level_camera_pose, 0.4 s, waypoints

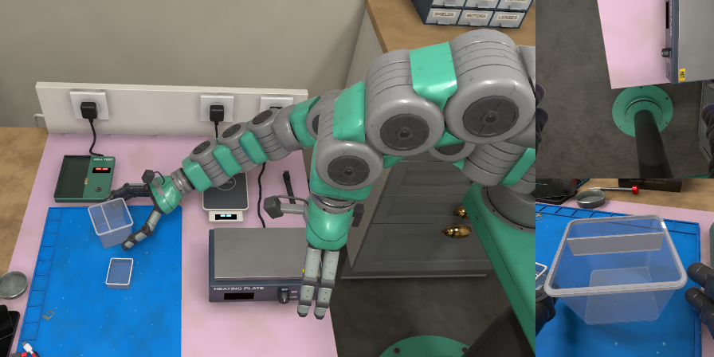R -234 928 691, -81 45 -39, -43 0 90, 107, tips 0 -64 146, 12 60 147, -12 60 147. L 128 621 410, 0 100 0, 9 0 100, 126, tips 0 75 145, 12 -74 147, -12 -74 147. Camera 957, 7 74 67, 100 -10 0
R441732423419545461457500590107t500500500i500500500m500500500 L532655352500600500509500600126t500500500i500500500m500500500

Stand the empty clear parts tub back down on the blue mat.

R450716424424547456450500587111t500500499i500503500m500504500 L532655353
